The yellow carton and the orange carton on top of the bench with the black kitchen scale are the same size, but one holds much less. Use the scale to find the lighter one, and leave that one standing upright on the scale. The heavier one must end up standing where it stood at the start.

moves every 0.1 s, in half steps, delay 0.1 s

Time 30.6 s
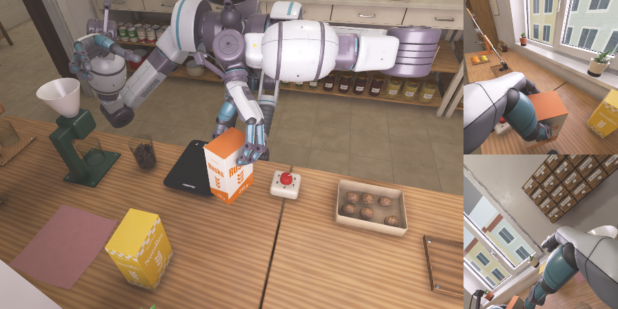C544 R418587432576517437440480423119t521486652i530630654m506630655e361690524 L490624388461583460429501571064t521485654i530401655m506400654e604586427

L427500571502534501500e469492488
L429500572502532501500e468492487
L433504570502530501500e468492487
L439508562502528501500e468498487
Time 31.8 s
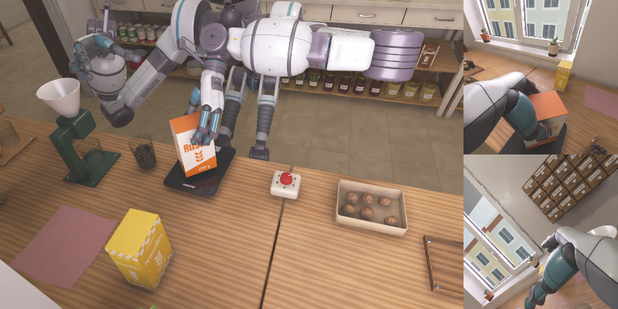C544 R418587432575517437440480423119t521486652i530630654m506630655e361690524 L467629411450583477458500591064t521485654i530401655m506401654e593586422

L500516500
L500520500
L500518500t501487499i500508499m500505499
L500512500t500496500i500503500m500502500
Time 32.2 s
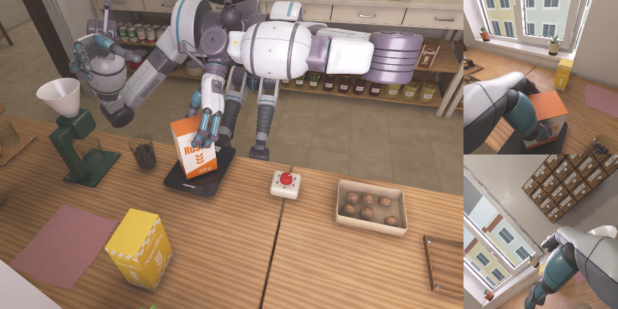C544 R418588432575517437440480423119t521486652i530630654m506630655e361690524 L467633411450584477458500591064t521485654i530401655m506401654e593588422

Lt500501500i500499500m500499500
hold
Li500499500m500499500
Lt500501500m500499500
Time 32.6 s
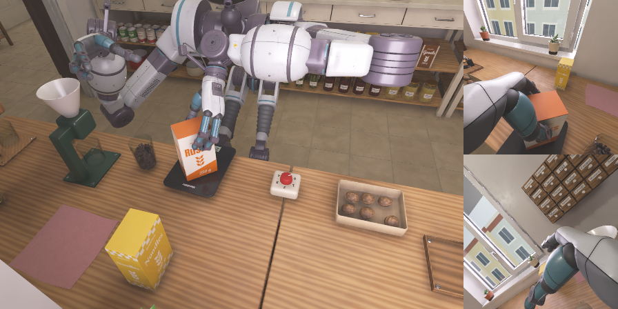C544 R418587432575517437440480423119t521486652i530630654m506630655e361690524 L467633411450583477458500591068t521487654i530399655m506399655e593589421

Lt500503500i500497500m500497500
Lt500506500i500493500m500493500
Lt500507500i500490500m500492500
Lt500505500i500494500
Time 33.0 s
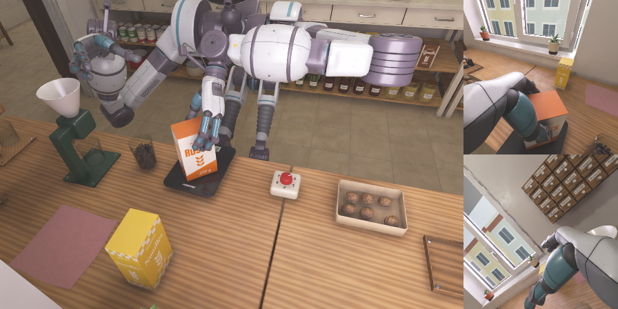C544 R418587432575517437440480423119t521486652i530630654m506630655e361690524 L467633411450583477458500591080t521492654i530392655m506392655e593589421

Lt500502500
hold
hold
hold
